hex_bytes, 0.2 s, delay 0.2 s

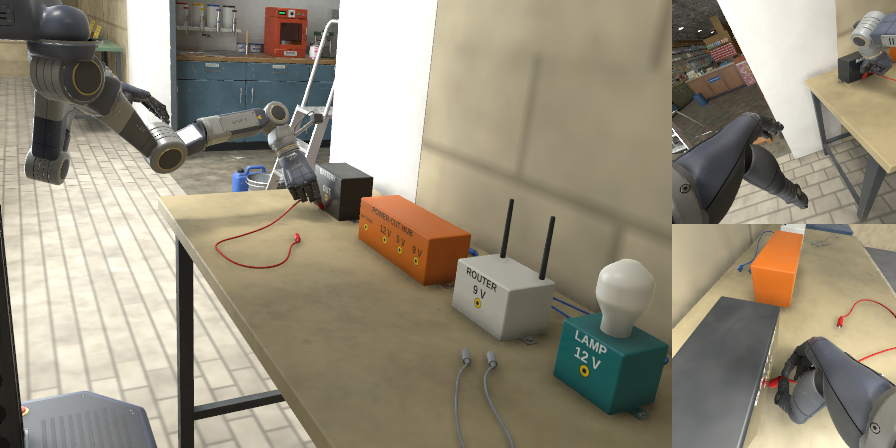R -16 467 1563, 39 88 28, 28 18 -94, 0, tips 17 37 106, 19 55 108, 6 44 66, -10 42 59, -22 41 54. L -513 348 1795, 34 92 -19, -84 21 -50, 96, tips 15 12 123, 21 -106 124, 4 -106 125, -13 -107 122, -28 -104 102. Base. Camera 499, 2 32 95, 100 -7 0

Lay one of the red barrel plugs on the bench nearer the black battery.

77A81E7BA800800800FFF800800800800800800800800800800800800800800800800800800800800800000800800800800800800800800800800800800800800800800800800
